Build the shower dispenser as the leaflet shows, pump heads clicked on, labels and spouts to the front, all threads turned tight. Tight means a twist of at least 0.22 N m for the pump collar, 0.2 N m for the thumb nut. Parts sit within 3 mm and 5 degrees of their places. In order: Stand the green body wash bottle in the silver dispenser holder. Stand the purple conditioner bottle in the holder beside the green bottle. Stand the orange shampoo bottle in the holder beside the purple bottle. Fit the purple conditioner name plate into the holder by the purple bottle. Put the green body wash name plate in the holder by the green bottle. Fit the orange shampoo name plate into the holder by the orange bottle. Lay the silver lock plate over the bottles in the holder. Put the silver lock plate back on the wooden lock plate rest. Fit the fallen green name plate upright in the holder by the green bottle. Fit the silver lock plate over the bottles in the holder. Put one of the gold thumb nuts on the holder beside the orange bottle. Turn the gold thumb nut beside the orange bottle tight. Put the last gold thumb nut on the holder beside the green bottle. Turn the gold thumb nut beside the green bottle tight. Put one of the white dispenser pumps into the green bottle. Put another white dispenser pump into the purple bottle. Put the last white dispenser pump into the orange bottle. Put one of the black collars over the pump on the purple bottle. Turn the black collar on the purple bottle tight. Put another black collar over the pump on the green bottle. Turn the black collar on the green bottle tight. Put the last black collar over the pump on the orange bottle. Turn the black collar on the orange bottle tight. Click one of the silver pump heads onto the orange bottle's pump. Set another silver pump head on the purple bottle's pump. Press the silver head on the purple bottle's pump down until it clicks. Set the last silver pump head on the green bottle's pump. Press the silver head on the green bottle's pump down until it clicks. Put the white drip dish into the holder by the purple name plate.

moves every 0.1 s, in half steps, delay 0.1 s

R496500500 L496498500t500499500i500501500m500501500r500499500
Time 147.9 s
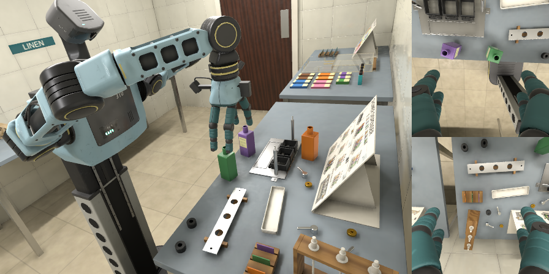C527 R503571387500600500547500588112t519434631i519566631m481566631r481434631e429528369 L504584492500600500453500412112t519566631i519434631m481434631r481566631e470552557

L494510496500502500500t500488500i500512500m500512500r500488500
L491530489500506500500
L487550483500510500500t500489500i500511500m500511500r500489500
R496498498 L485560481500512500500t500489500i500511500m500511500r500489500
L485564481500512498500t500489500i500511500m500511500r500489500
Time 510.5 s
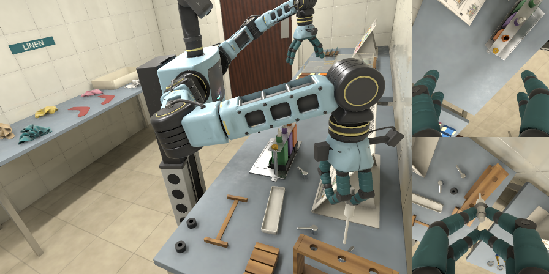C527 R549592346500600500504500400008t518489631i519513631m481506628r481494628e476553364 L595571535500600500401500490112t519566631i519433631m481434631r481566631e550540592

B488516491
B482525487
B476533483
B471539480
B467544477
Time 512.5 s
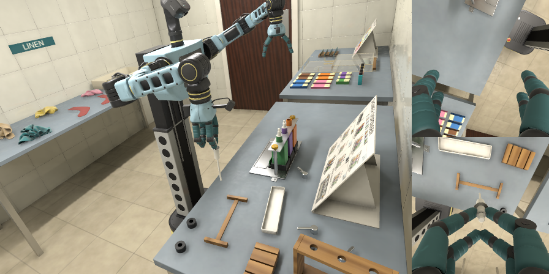C527 R486592417500600500479500402008t518489631i519513631m481506628r481494628e420553453 L579571587500600500401500516112t519566631i519433631m481434631r481566631e550540654

Rt500509497i501483493
hold
hold
hold
hold
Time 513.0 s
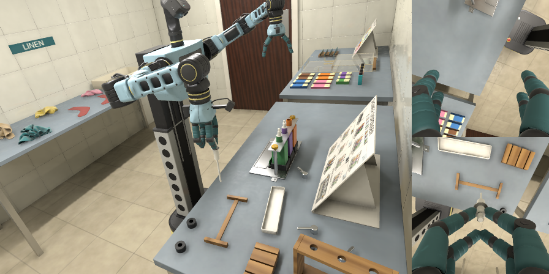C527 R486592416500600500479500402008t518489631i519512631m481506628r481494628e420553453 L578571587500600500401500516112t519566631i519433631m481434631r481566631e550540654

hold
Rt500510496i501485493
hold
hold
hold
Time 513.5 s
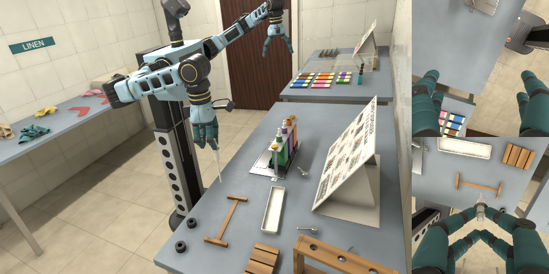C527 R486592416500600500479500402008t518489631i519512631m481506628r481494628e420553453 L578571587500600500401500516112t519566631i519433631m481434631r481566631e550540654

R515480521
R531464544
R555454576
R576456601
R589462616
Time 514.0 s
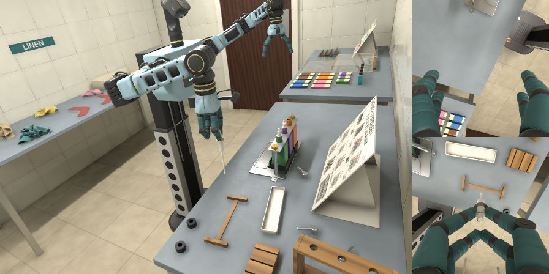C527 R491587423500600500479500402008t518489631i519512631m481506628r481494628e422552452 L578571587500600500401500516112t519566631i519433631m481434631r481566631e550540654

R594472624
R596478626e574470503
R596484628
R596488628
R596490630
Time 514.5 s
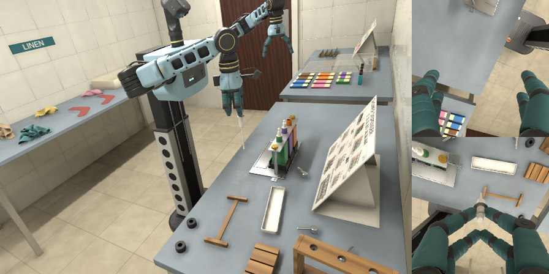C527 R511582448499600500479499402008t518489631i519512631m481506628r481494628e435547452 L578571587500600500401500516112t519566631i519433631m481434631r481566631e550540654

R598494630
R598496630
R598500628e610476541
R598502628
R598504628
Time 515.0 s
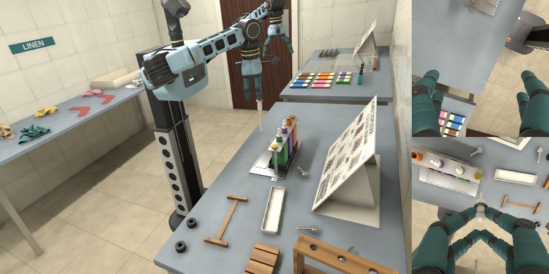C527 R531581473499600500479500402008t518489631i519512631m481506628r481494628e455542457 L578571587500600500401500516112t519566631i519433631m481434631r481566631e550540654

R598506628i501485493
R598510628500500498500i501485493
R598514628i501485493
R596520628i501485493
R592528624i501485493
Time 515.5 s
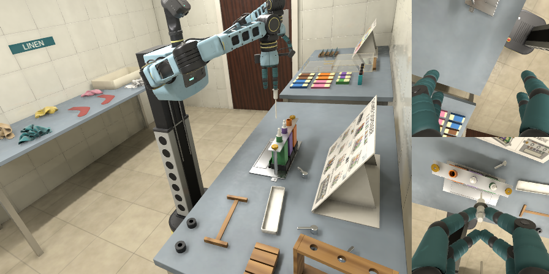C527 R551583499499600500479499402008t518489631i519512631m481506628r481494628e478539471 L579571587500600500401500516112t519566631i519433631m481434631r481566631e550540654

R579538607i501485493
R563546586i501485493
R539538553i501485493
R518522525i501485493
Ri501485493
